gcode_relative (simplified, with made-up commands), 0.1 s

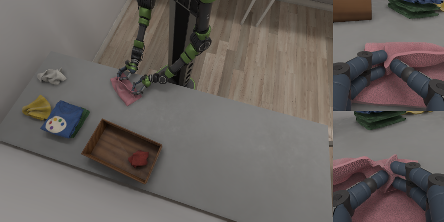R 476 -78 820, 97 -6 -24, -6 -100 0, 2, tips 0 -9 144, 12 11 146, -12 11 146. L 470 82 820, 97 -6 -24, -6 -100 0, 4, tips 0 11 144, 12 -10 146, -12 -11 146. Base. Camera 651 619 1835, -23 -25 -94, -74 68 1

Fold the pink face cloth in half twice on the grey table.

T1 G91 G1 X0.1 Y-1.1 Z0.1 A0.0 B0.0 C0.0 S53.8
T1 M100 (thumb) 0.0 -8.0 -0.7
T1 M100 (index) 0.0 3.8 -0.7
T1 M100 (middle) 0.0 6.0 -0.3
T2 G91 G1 X0.0 Y1.4 Z0.0 A0.0 B0.0 C0.0 S54.7
T2 M100 (thumb) 0.0 5.5 -0.1
T2 M100 (index) 0.0 -5.5 0.0
T2 M100 (middle) 0.0 -3.7 -0.5
